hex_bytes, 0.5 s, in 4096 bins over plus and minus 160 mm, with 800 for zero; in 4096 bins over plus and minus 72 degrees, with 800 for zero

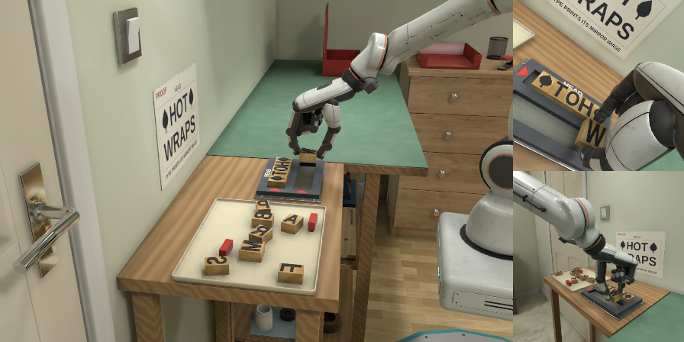R 131 456 1199, -10 99 2, -97 -10 20, 22, tips 21 37 176, 22 96 178, 9 64 89, -14 61 79, -31 59 72. Base. Camera 1320, 0 39 92, 100 1 0

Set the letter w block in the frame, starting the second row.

7D08088EB8217FC7FFF3D800800800800800800800800800800800800800800800800800800
